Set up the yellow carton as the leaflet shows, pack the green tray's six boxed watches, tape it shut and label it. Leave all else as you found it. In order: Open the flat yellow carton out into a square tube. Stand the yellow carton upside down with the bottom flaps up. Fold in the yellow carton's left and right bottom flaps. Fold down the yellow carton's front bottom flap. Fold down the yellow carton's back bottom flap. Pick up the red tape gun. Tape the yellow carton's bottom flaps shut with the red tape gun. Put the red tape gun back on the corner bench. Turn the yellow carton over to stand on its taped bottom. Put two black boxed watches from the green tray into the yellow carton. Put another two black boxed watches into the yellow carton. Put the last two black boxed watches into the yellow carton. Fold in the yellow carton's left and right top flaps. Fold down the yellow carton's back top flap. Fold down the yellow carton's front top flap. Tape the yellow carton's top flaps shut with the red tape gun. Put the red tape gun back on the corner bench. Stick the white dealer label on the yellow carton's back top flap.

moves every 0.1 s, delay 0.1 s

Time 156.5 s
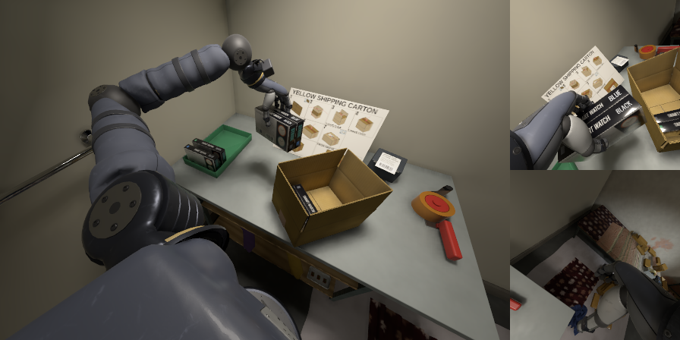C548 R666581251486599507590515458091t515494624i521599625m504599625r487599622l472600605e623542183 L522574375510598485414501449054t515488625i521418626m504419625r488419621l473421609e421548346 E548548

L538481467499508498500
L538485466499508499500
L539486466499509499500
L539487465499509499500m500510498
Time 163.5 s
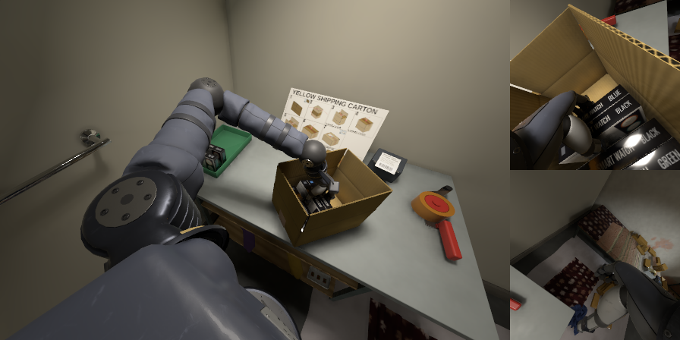C548 R666581251486599507590515458091t515494624i521599625m504599625r487599622l472600605e623542183 L555629331481597487405478479054t516488625i521418626m504420625r488420621l472422609e471549360 E548548

L499505500504500487500t499481497i500507499
L500507500502500491500
L500505499501500496500t499480497
Lt499479497
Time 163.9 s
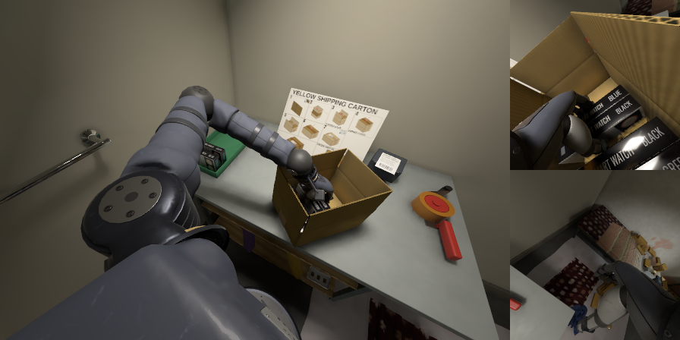C548 R666581251486599507590515458091t515494624i521599625m504599625r487599622l472600605e623542183 L556632331496600491403494478054t515488625i521418625m504420625r488420621l473422609e464554360 E548548

Lt499480498
hold
hold
Lt500479497
Li500507500
hold
Lt499480497
Ll501502500
Lr500502499
hold
hold
hold
Lt500480497l500501500
hold
hold
hold
hold
Ll500502500
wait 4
Lm501510498
hold
hold
Lt500482498m500509498
Lt500492500i500503500m500504500r500501500l500501500
L501501500t500501500i500499500m500499500r500499500l500499500
Lt500502500i500498500m500498500r500498500l500498500
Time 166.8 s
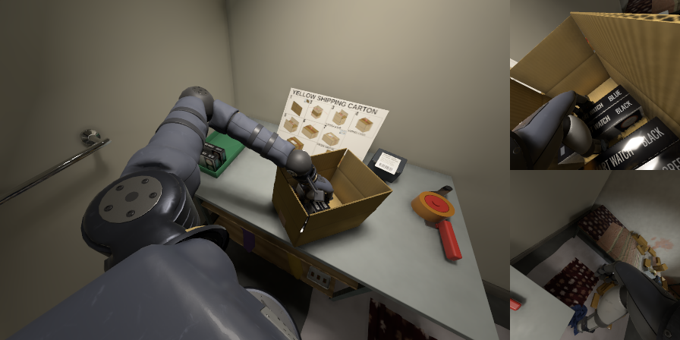C548 R666581251486599507590515458091t515494624i521599625m504599625r487599622l472600605e623542183 L555632331496600491403494478054t515489625i521419626m504420625r488420621l473422609e464554360 E548548

Lt500502500i500497500m500497500r500497500l500497500
L500500500t500503500i500496500m500496500r500496500l500496500
Lt500504500i500495500m500495500r500494500l500490500
Li500497499r500495501l500492500
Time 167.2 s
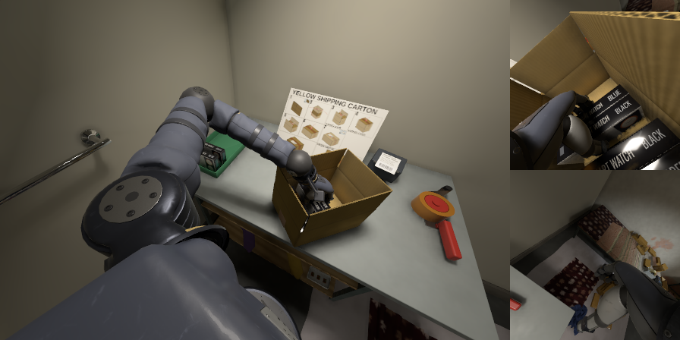C548 R666581251486599507590515458091t515494624i521599625m504599625r487599622l472600605e623542183 L556632331496600491403494478060t515492625i521415626m504417625r488417621l473419609e464555360 E548548

hold
Lt500502499
Ll500499500
L500492500
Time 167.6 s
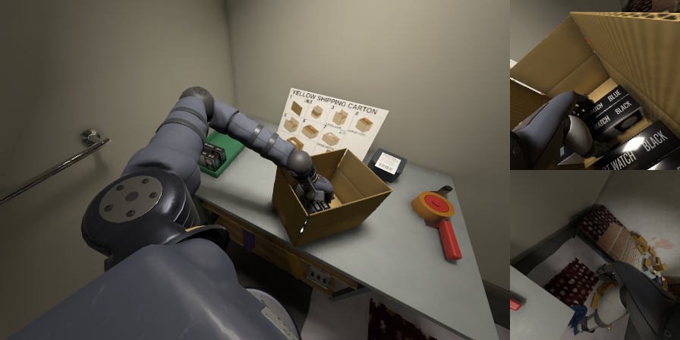C548 R666581251486599507590515458091t515494624i521599625m504599625r487599622l472600605e623542183 L556632331496600492403495478067t515495624i521412625m504413625r488412622l473411609e464555360 E548548

L500482500
L500471501t500499500
L500466501
L501459502e493480499
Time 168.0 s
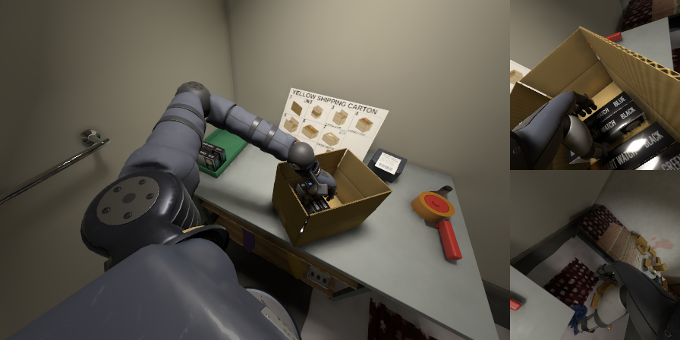C548 R666581251486599507590515458091t515494624i521599625m504599625r487599622l472600605e623542183 L556623331496600492403495478067t515495624i521412625m504413625r488412622l473410609e462551360 E548548

L501452503e493475498
L501448504e494476497
L501448504e493478497
L501448504e494481497
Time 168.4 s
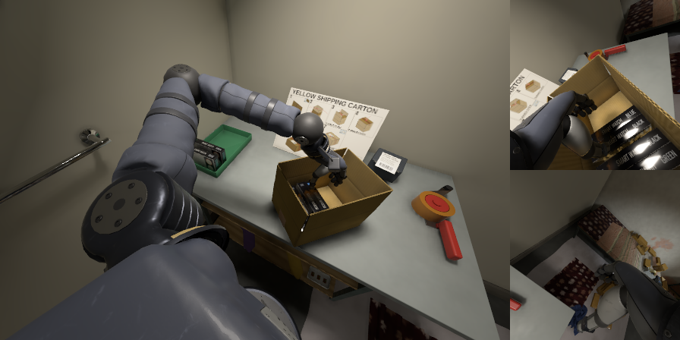C548 R666580251486599507590515458091t515494624i521599625m504599625r487599622l472600605e623542183 L556603333497600492403495478067t515494624i521412625m504413625r488412622l473410609e459542359 E548548

L501449505m500499500r500499500l500499500e497481496
L486462514500495499500t500509500i500491500m500490500r500491500l500492497
L464481525501487498500t500514500i500488501m500485500r500488500l499488495
L448496533501484498500r500489500
